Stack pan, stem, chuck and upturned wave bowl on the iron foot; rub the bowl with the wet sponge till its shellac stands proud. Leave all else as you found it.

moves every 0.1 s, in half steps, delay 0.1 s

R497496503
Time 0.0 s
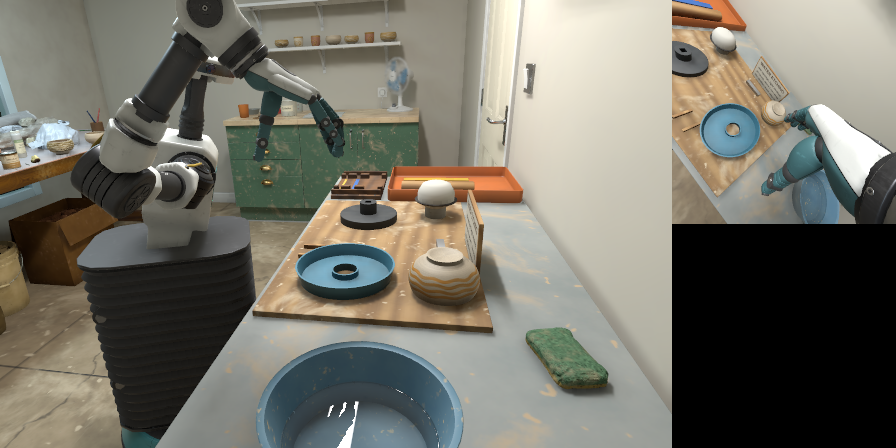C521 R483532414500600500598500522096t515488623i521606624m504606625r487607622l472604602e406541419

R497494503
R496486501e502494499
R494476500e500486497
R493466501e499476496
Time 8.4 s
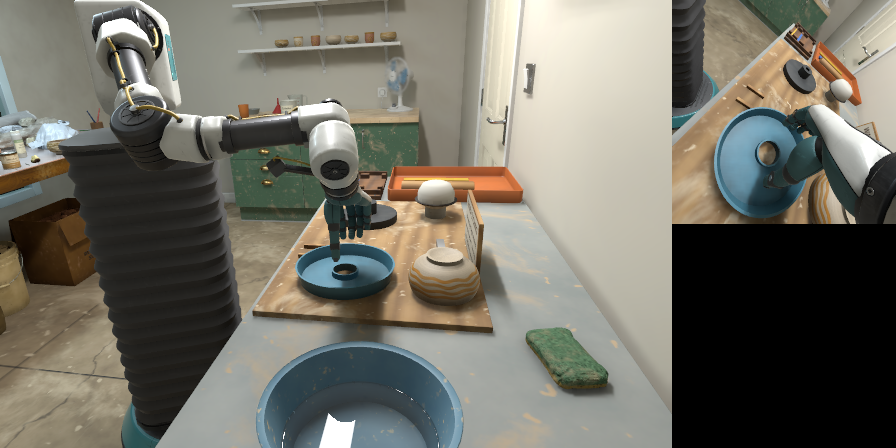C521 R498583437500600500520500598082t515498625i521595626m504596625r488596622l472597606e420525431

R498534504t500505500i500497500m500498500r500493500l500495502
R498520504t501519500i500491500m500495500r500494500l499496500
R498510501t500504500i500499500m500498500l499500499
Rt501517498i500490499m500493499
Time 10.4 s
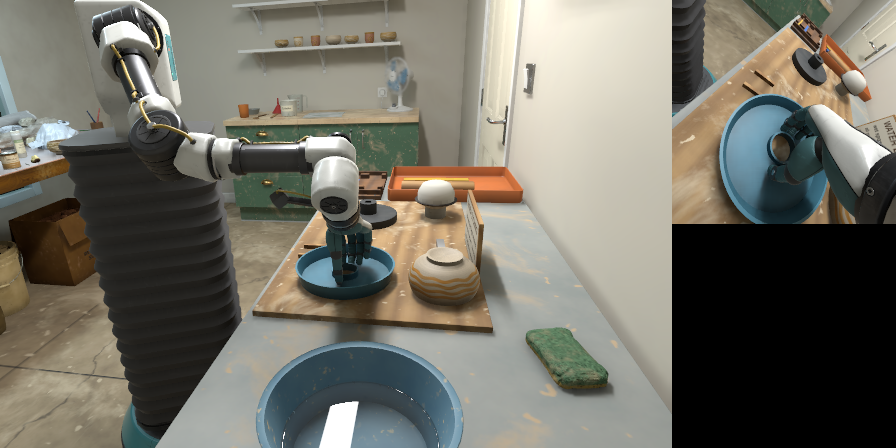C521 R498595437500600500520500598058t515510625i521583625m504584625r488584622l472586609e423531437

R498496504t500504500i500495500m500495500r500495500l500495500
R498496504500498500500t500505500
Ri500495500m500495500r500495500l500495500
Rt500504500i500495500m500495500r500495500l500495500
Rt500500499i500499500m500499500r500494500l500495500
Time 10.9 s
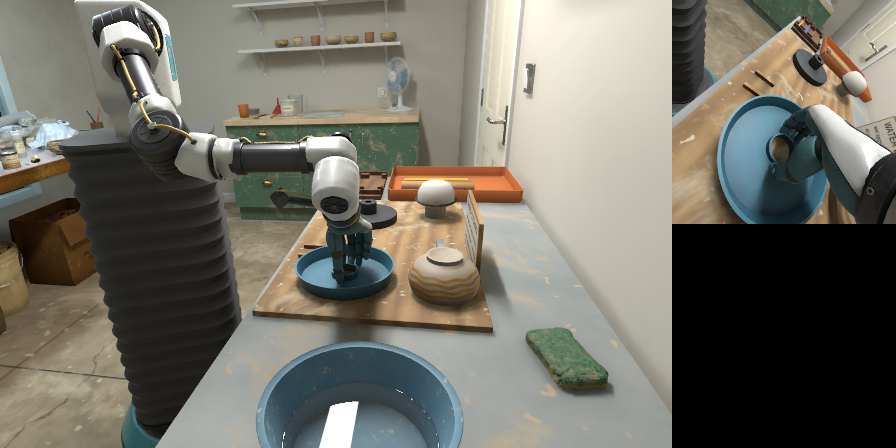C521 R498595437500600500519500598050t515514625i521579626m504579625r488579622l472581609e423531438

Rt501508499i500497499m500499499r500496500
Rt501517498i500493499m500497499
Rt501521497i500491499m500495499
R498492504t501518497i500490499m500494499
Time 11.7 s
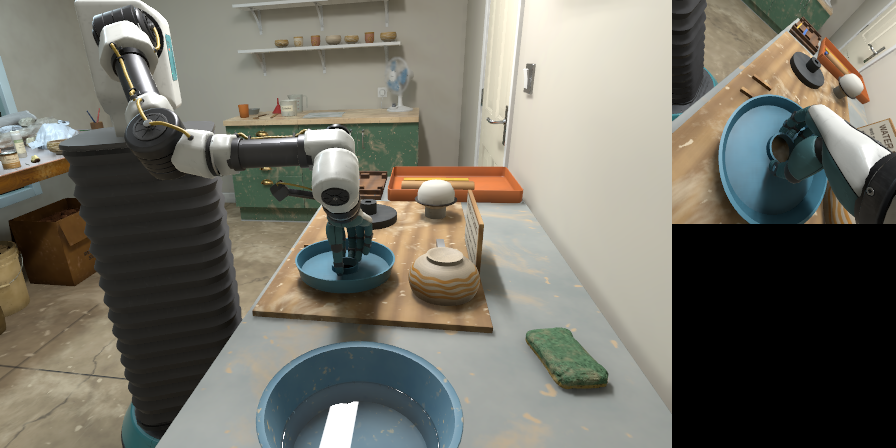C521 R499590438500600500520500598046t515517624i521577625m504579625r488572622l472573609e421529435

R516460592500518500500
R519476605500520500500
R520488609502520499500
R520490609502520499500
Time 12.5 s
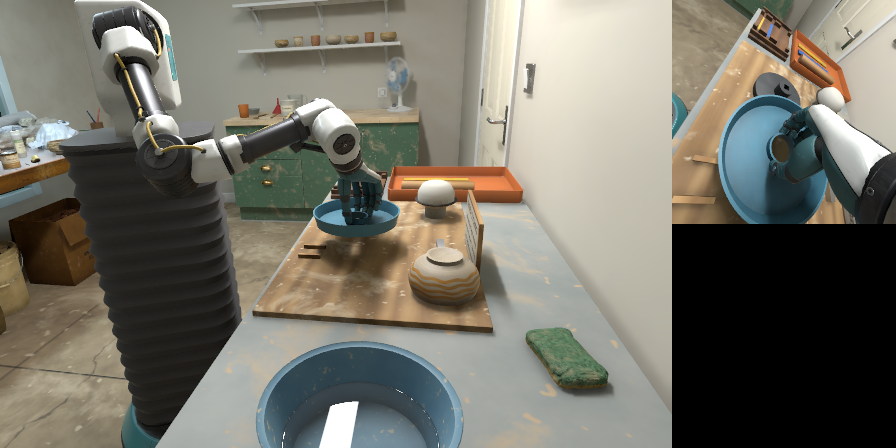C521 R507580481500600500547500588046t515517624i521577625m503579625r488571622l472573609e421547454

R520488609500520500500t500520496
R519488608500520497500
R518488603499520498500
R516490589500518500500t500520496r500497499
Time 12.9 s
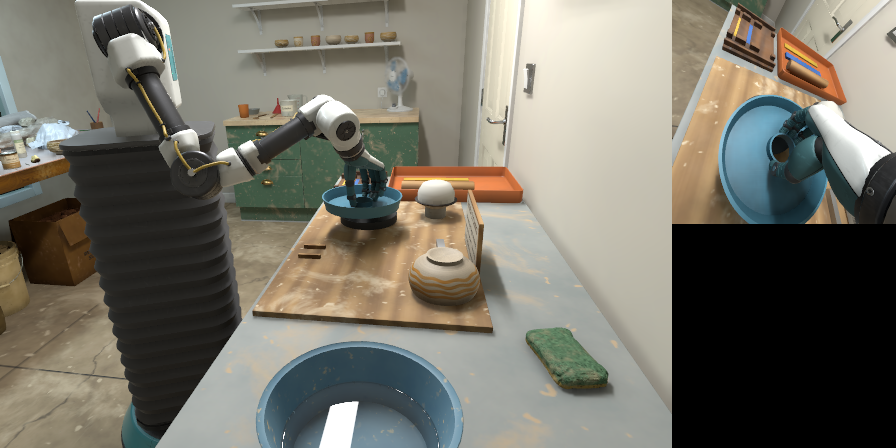C521 R511579501500600500558500582046t515517624i521577625m503579625r488571622l472573609e424554473

R512498566500512500500
R505506540499508498500
R500510518
R498508507
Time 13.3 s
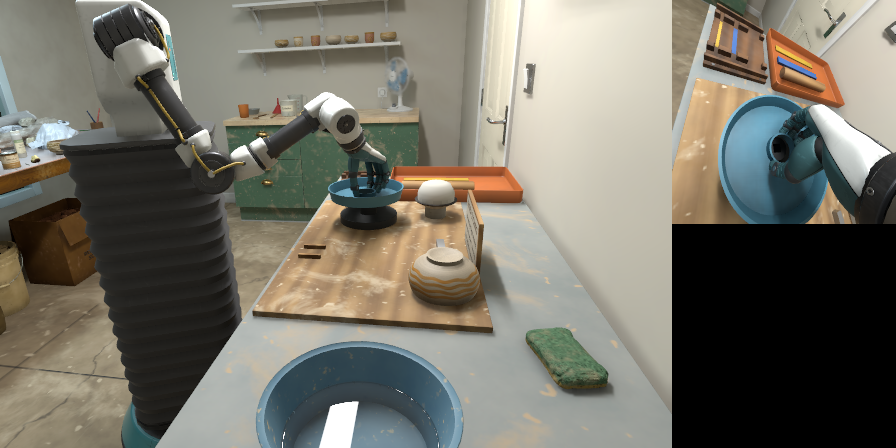C521 R514579516500600500566500575046t515517624i521577625m503578625r487570621l472573609e425557491

hold
hold
hold
hold
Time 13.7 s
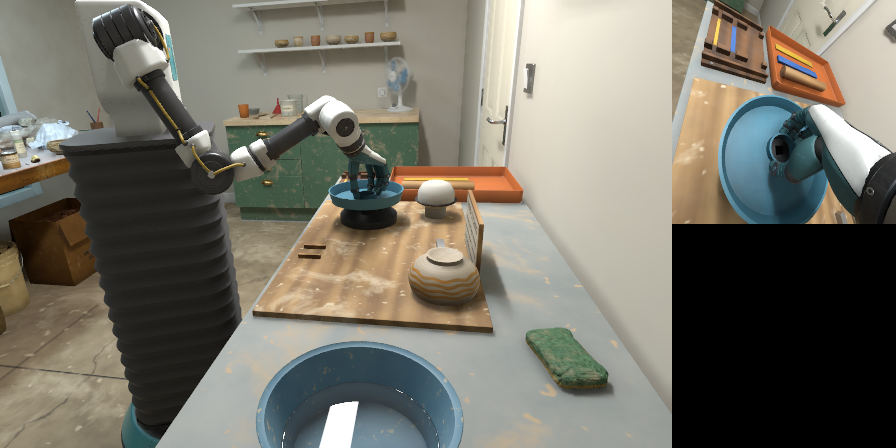C521 R514581516500600500566500575046t515517624i521577625m503578625r487570621l472573609e425557493

hold
R497496500
R497498500
hold
Rt499520496m501491498r500499500
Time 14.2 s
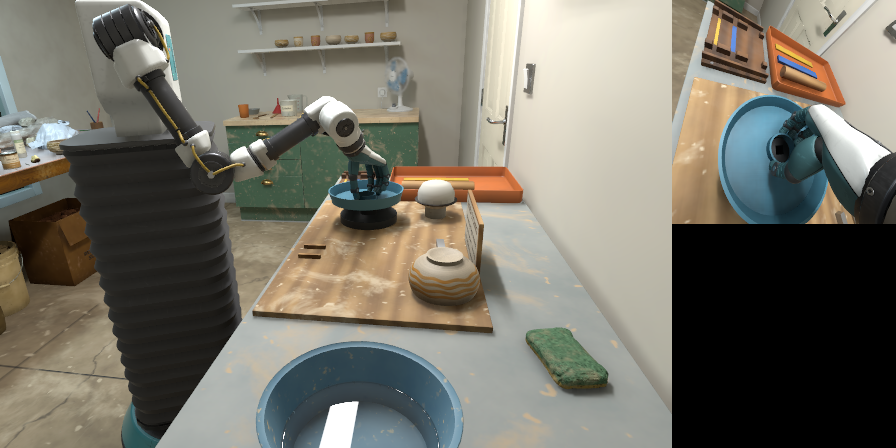C521 R514581516500600500566500575046t515517624i521577625m503578625r487570621l472573609e425557492

hold
hold
R498496501
R504496502
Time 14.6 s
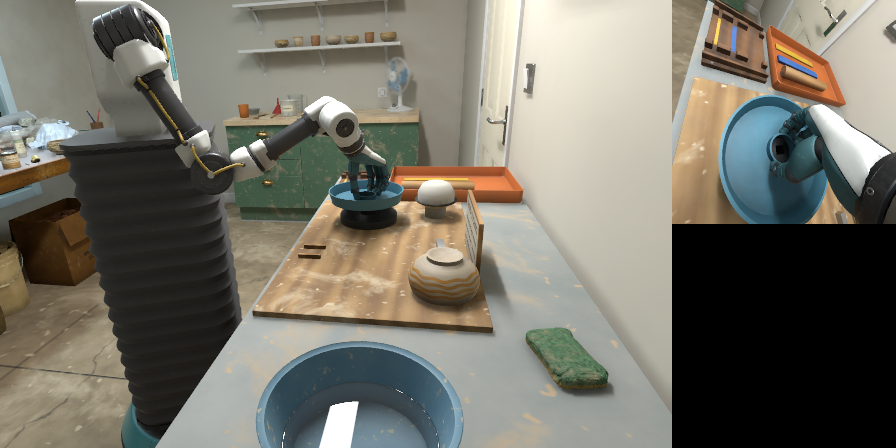C521 R514581516500600500566500575046t514517624i521577625m504579625r487571622l472573609e425557492

R508496501
R508498501t500519496m501492498
R504504499
R500506500
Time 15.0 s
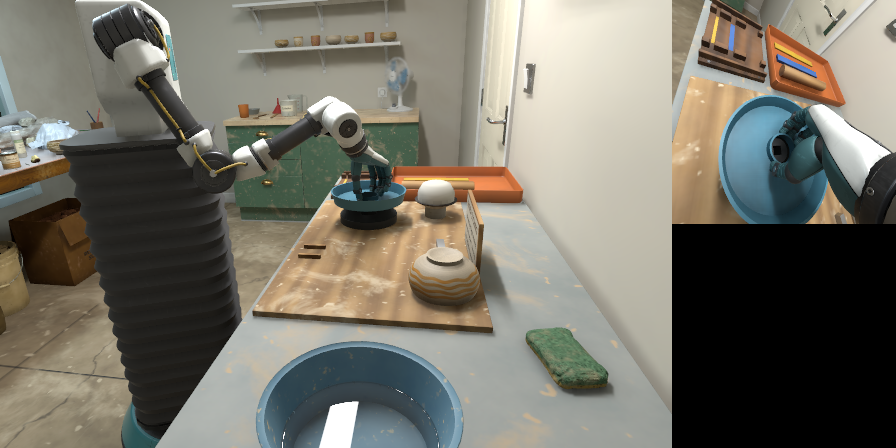C521 R516582516500600500566500575046t514516624i521576625m504578625r487571622l472573609e426556492

R498508501
R497508503
R497496503t502521496
hold
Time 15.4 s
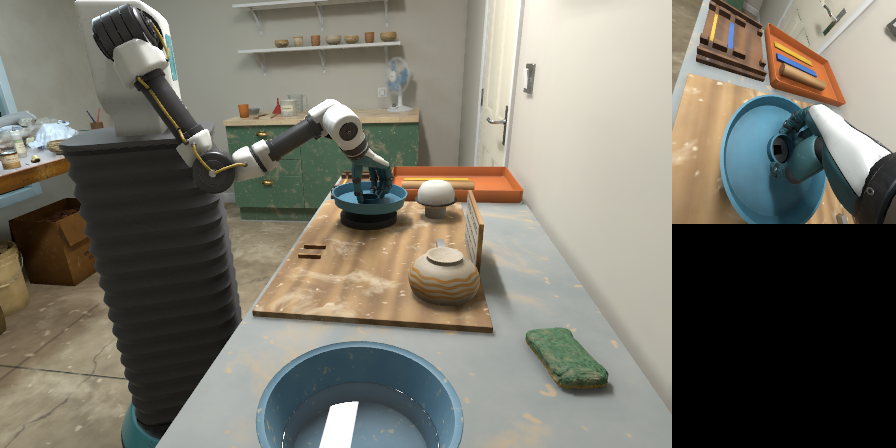C521 R516582516500600500566500575046t513516624i521576625m505578625r487571622l472573609e426556492

R498496501
hold
hold
hold
hold
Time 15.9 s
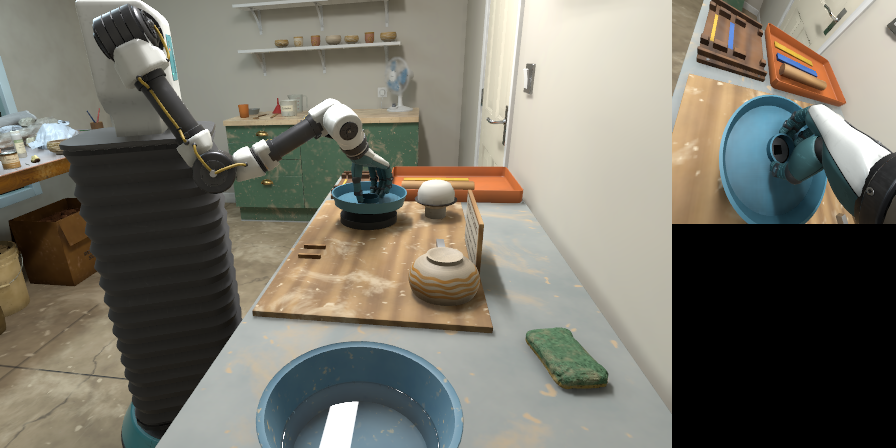C521 R516582516500600500566500575046t514516624i521576625m505578625r487571622l472573609e426556492

R496494501t503521496
R494492502
R494496502
R495502504
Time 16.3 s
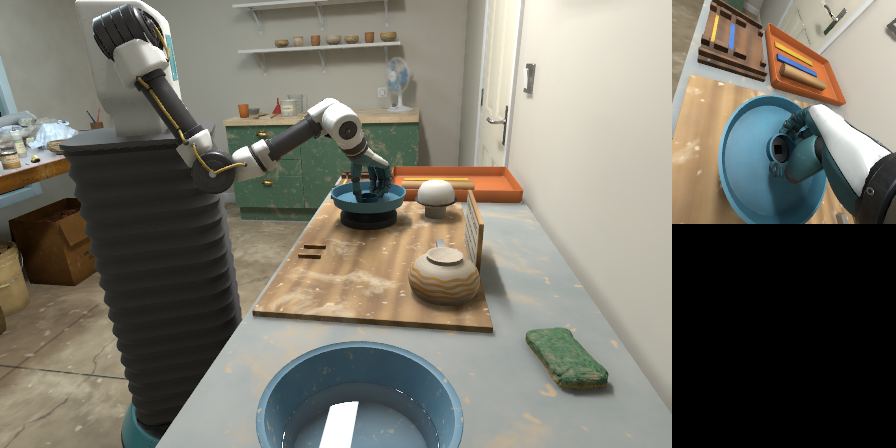C521 R515582516500600500566500575046t515516624i521576625m505578625r487570621l472573609e425557492

R497506503
R498508501
R498508501
R498506501
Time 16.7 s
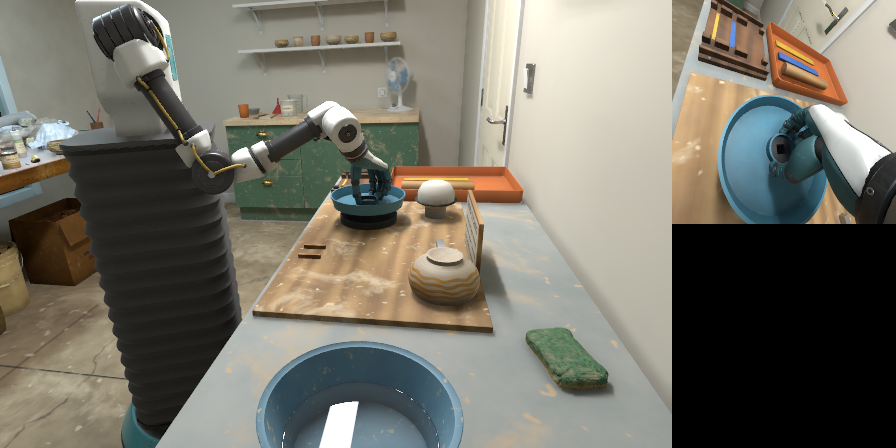C521 R515584516500600500566500575046t515516624i521576625m505578625r487570621l472573609e425557492

R497506503
R497506503
R496506501
R498506501
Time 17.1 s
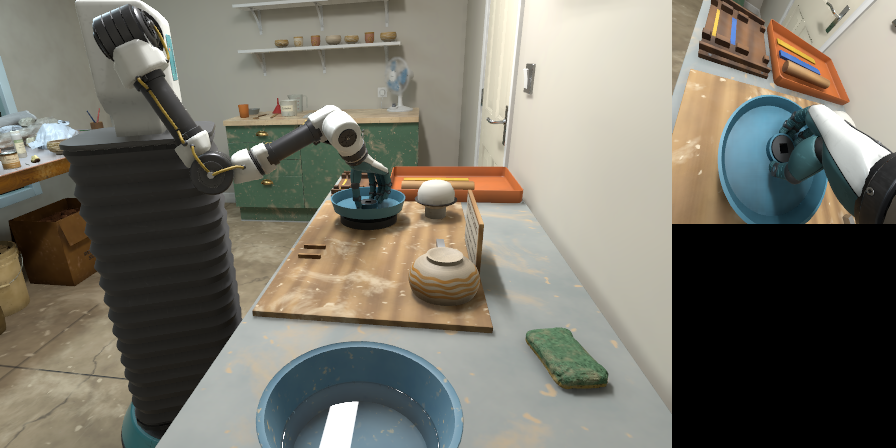C521 R515587516500600500566500575046t515516624i521576625m505578625r487570621l472573609e424557493

R498508501
R498506501
R497506503
R497506503
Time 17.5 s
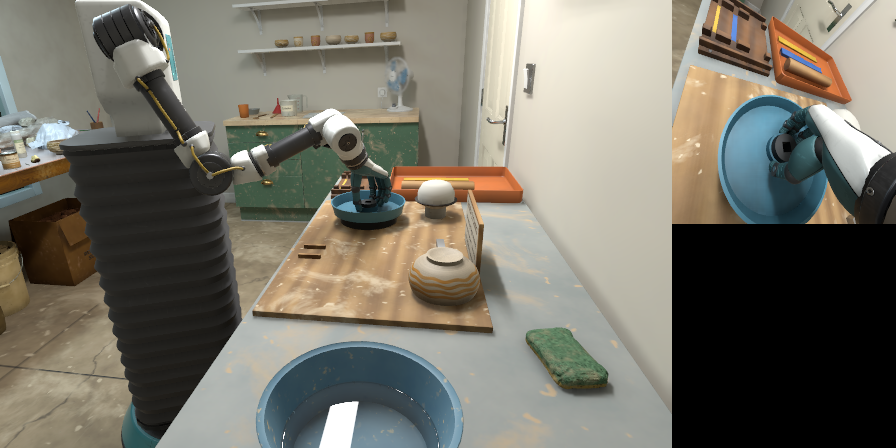C521 R515589516500600500566500575046t515516624i521576625m505578625r487570621l472573609e424557493

R498506501
R498506501
hold
R497496500
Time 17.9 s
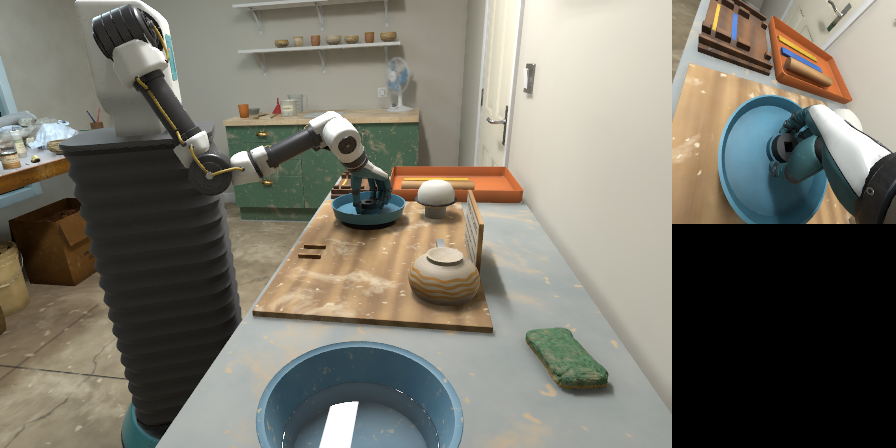C521 R515590516501600500566499575046t515516624i521576625m505578625r487570621l472573609e424558493

hold
R498496501
hold
hold
hold
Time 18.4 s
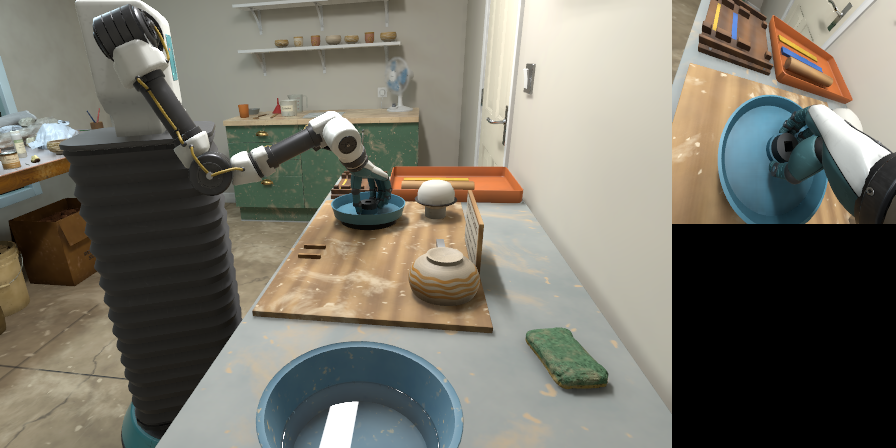C521 R515590516500600500566500575046t515516624i521577625m504578625r487570621l472573609e424558493

Rt501512498i500494499m500496499
Rt500501500i500499500m500499500
Rt500498500i500502500m500502500r500502500l500502500
Rt500496500i500504500m500504500r500505500l500505500
Rt500491500i500509500m500509500r500513500l500513500
Rt500480500i500520500m500520500r500524501l500521497
Ri500516500m500516500r500523500l500518496
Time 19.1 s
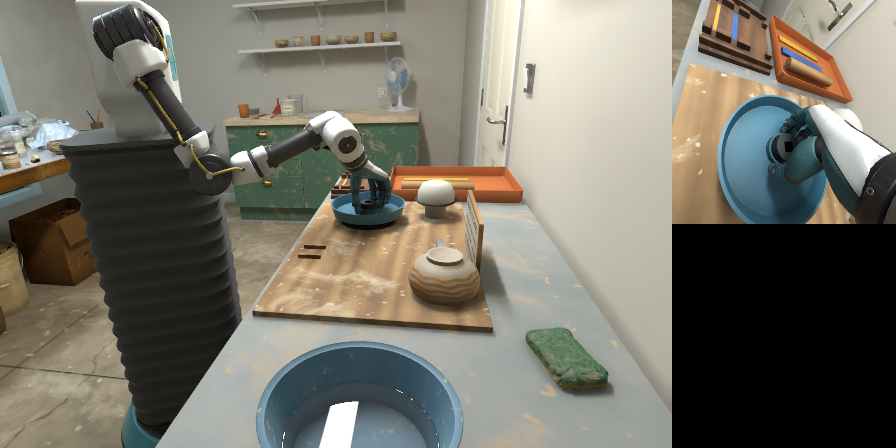C521 R515590516500600500566500575062t515508624i521584626m504586625r487580622l472583609e424558493

Rt500490500i500511500m500511500r500515499
Rm500503500
hold
R498492501
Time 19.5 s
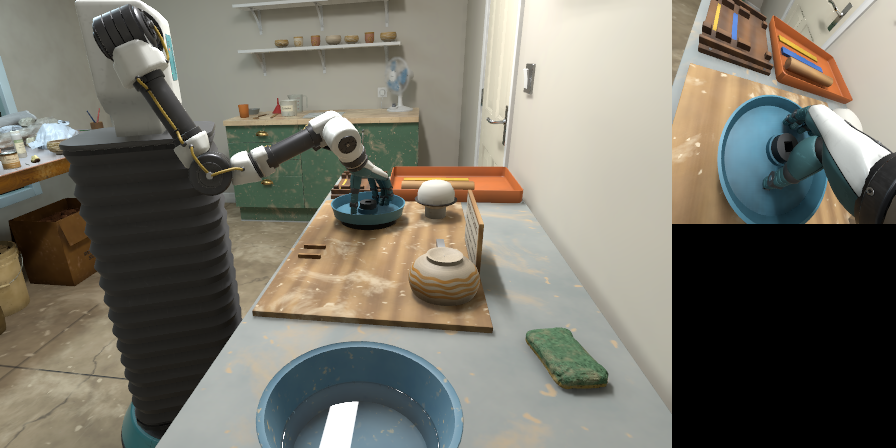C521 R515590516500600500566500575091t515494625i521600626m504600625r487599621l472597606e424558493

R498482501
R498466501
R497450503
R498444501
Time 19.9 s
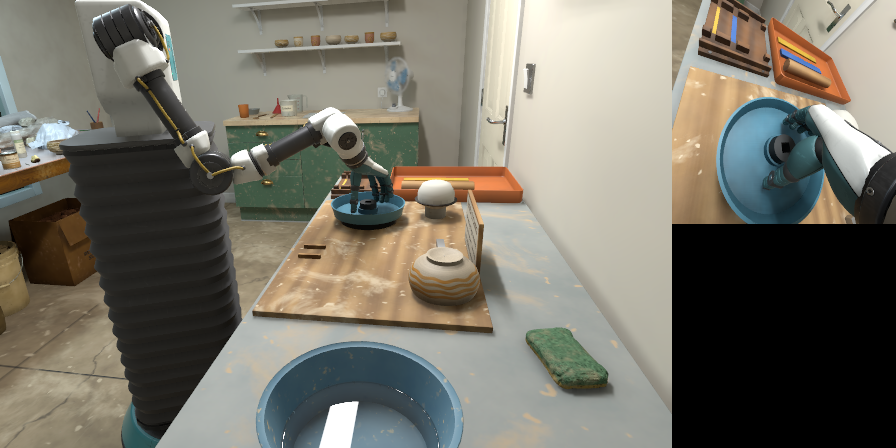C521 R515587516500600500566500575090t515494625i521600626m504600625r487600621l472597606e424557493

R498452501
R498466501
R497480500
R497488500
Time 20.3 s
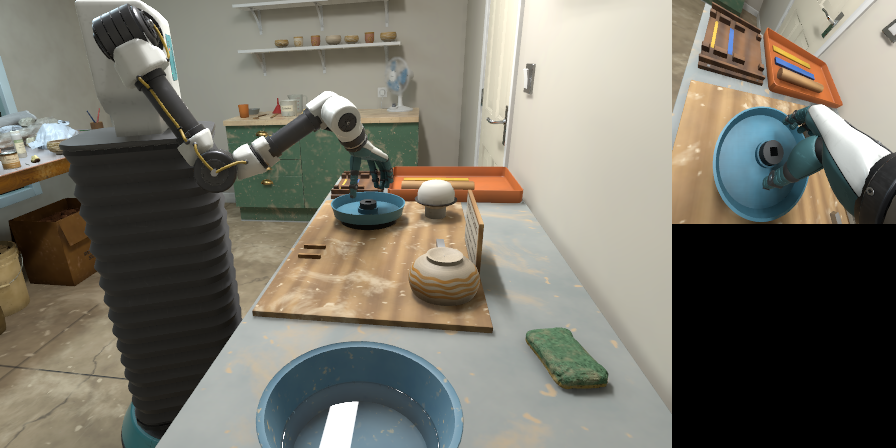C521 R515577516500600500566500575090t515494625i521600626m504600625r487600621l472597606e427556492

hold
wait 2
Rm500499500
Rt500499499i498501499m500488500r500494501l500499501
Rt500497499i496504499m500462486r500471496l501488504
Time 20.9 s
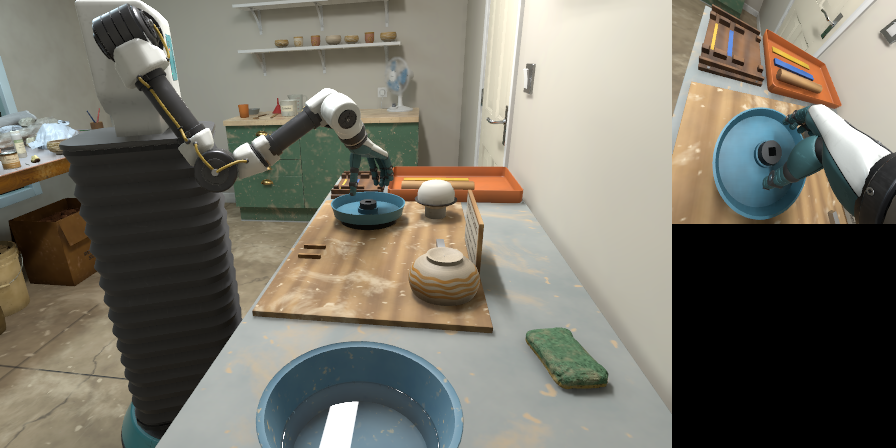C521 R515576516500600500566500575090t515494625i521600626m504599625r487599621l472597606e427556492

Rt500494498i495505498m501449464r502449474l505456497
Ri496504499m502463456r503452451l507443472
Rm501484469r499474454l505461454
Rr501493477l501487460
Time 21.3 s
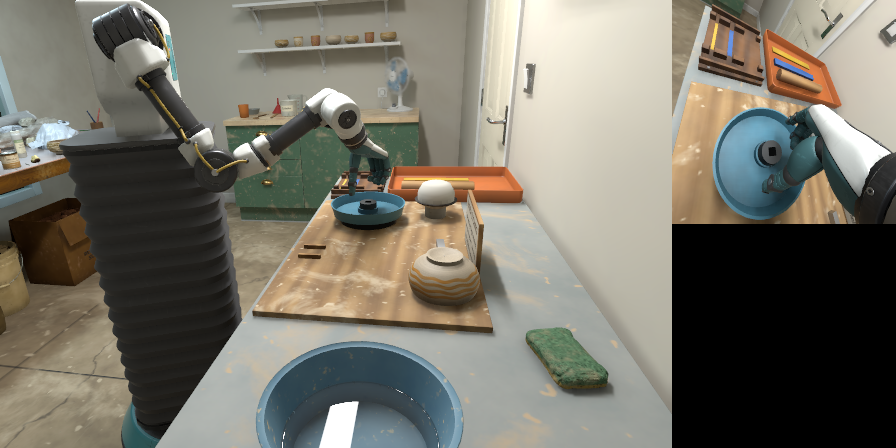C521 R515576516500600500566500575071t515489623i516604624m506546585r488542583l479542590e427556492

Rt500499500m500498493r501499495
Rm501500495r501500498l501500496
Rl501500498
Rm500500499r500500498
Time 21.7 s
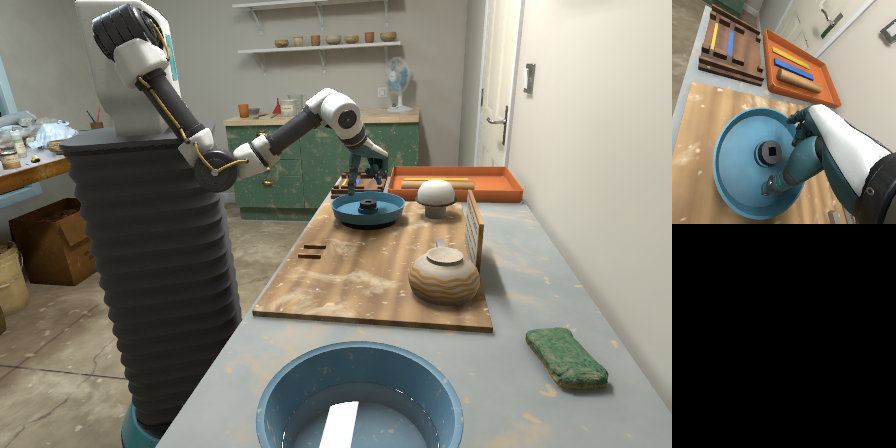C521 R515576516500600500566500575072t515487623i515605624m506544575r490540570l479538561e427556492

Rr500500498
Rr500500498l500501499
Rr500500498 B500500501
B498497511
B495493527
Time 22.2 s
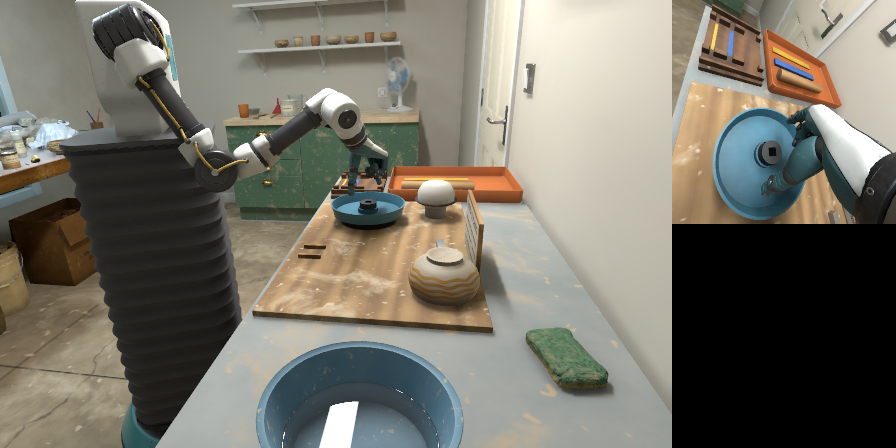C521 R515576517500600500565500576072t515488623i515605624m506544574r490540567l479539559e427556492

B492488544
R496496498 B489484557
B488481564
B488480568
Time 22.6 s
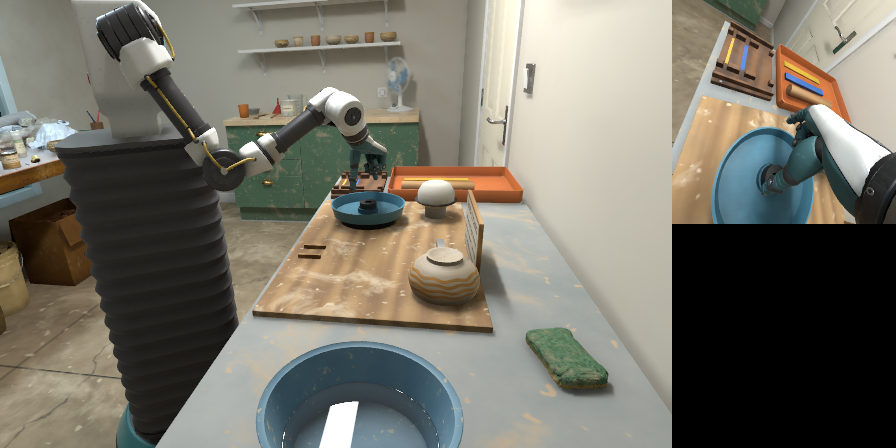C521 R515576529500600500555500584072t515488623i515605624m506544574r490540566l479539559e430556493

B488481566
B490484558
B492488545
B495492529
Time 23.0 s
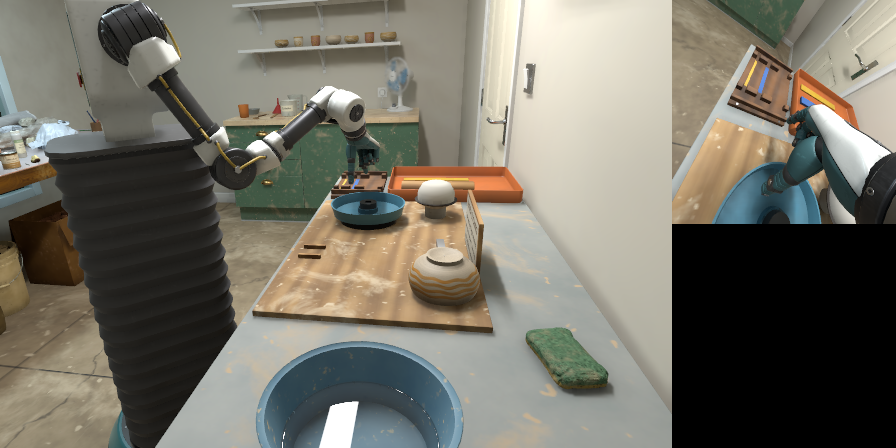C521 R511576546500600500539500592072t515488623i515605624m506544574r490540566l479539559e435556496

B498497512
hold
hold
hold
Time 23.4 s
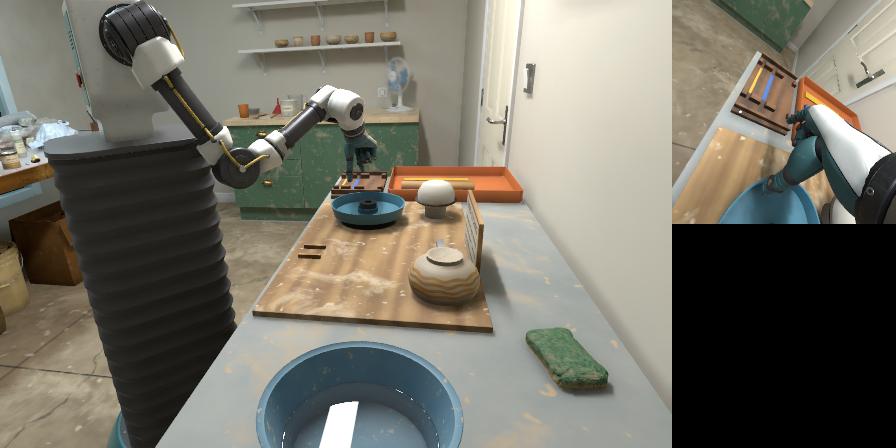C521 R510576550500600500535500594072t515488623i515605624m506544574r490540566l479539559e436556497

hold
hold
R506496474500510500500t500513502i499488502
R518496445500522500500t500517502i499483502
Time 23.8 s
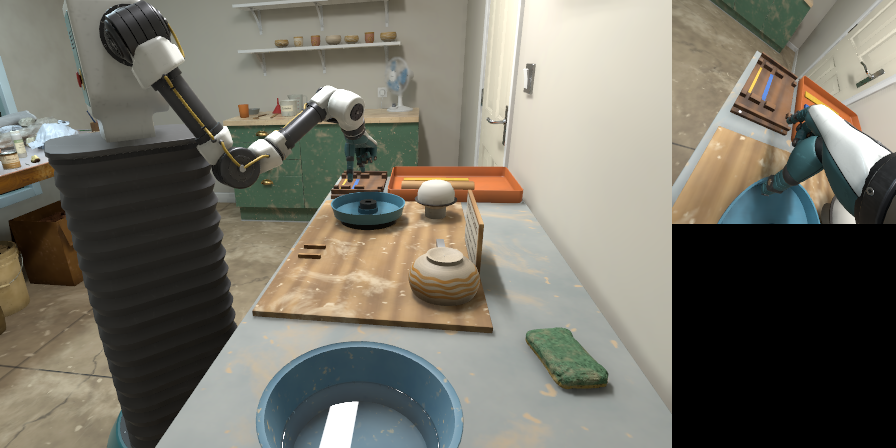C521 R511576549500600500536500593071t515488623i515605624m506544574r490540566l479539559e436556497

R531498413500532500500t500515501i500485501
R538498394500540500500t500511500i500490500
R543498384500544500500t500511500i500490500
R543498381500546497500t500513500i500490500
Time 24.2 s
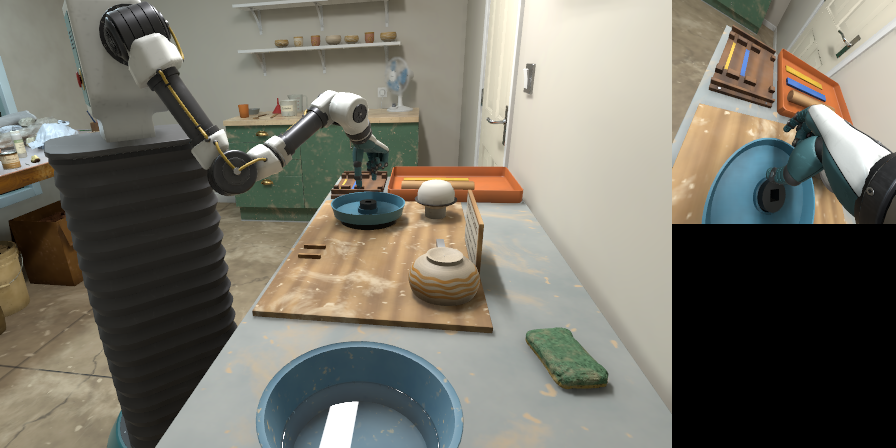C521 R519576527500600500561500579039t515509625i515584626m506544574r490540566l479539559e439554474

R543498381499546498500t500511500i500490500
R542498383500546500500t500509500i500489500
R543496384500544500500t500507500i500493500
R543498381499546498500t500503500i500495500
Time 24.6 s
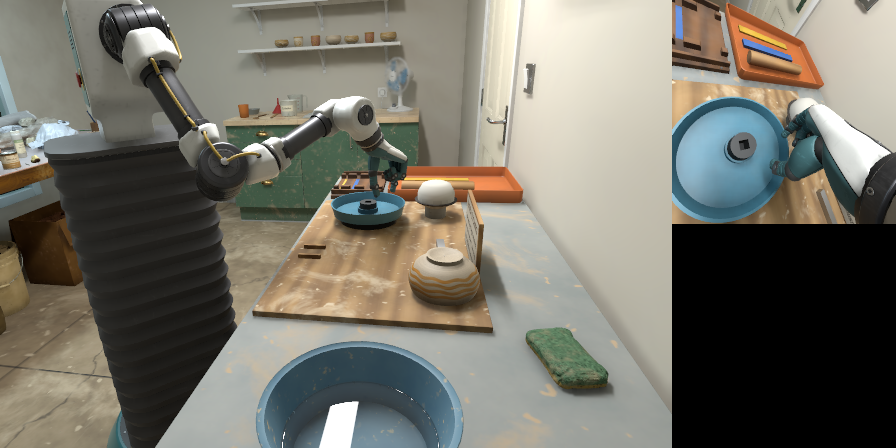C521 R528577504500600500582500558022t515521625i515572626m506543574r490540566l479539559e440549456

R543498384499546498500t500500499i500497499
R545498383500546500500t500501500i500499500
R545498383500544500500
R541498385499544498500t500502500
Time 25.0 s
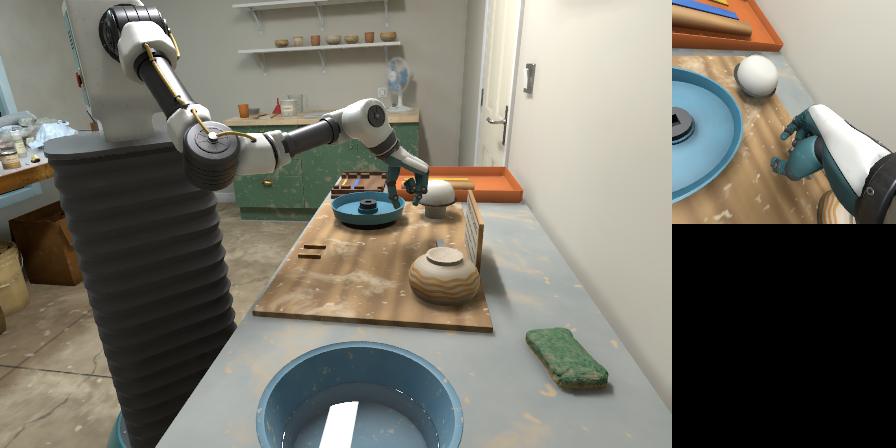C521 R539577476500600501597500524018t515523625i515570626m506543574r490540566l479539559e441534437

R541498388499544498500
R538498399499540498500
R529498423500530500500
R520498446498522501500
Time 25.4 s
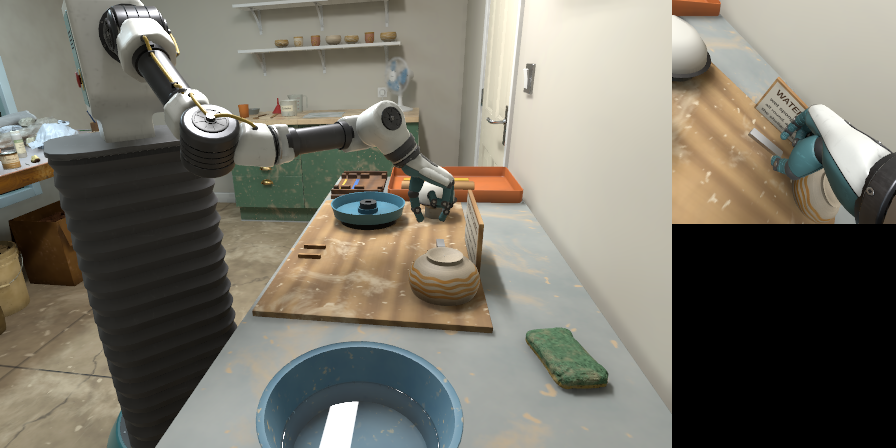C521 R547577455500600501600500496017t515525624i515570626m506543574r490540566l479539559e444528433

R510496468497514500500
R503498485
R500496494499502498500
hold
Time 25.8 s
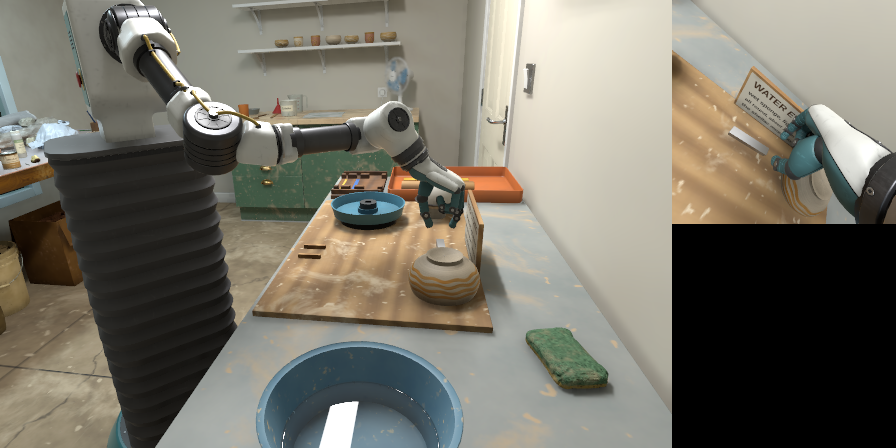C521 R549577450500600500599500490017t515525624i515570626m506543574r490540566l479539559e445528433

hold
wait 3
R500496503
hold
hold
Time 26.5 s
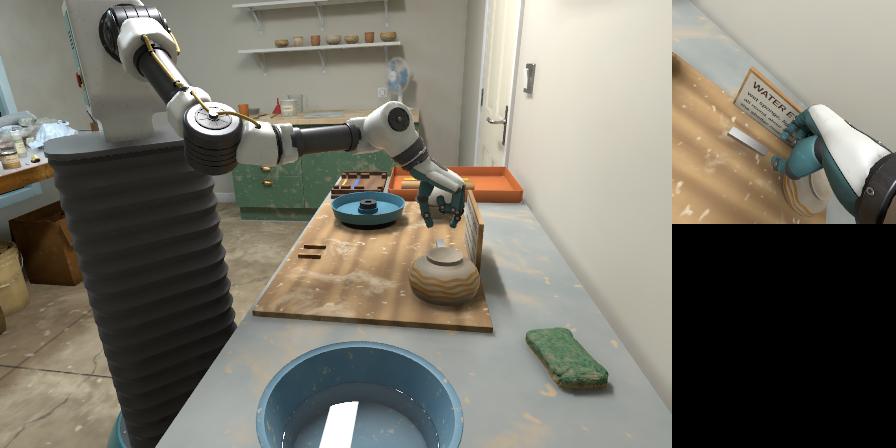C521 R549577450500600500599500490017t515525624i515570626m506543574r490540566l479539559e445528434

R497498503
hold
R497502503
R501520504500502500500
R505544506500504500500
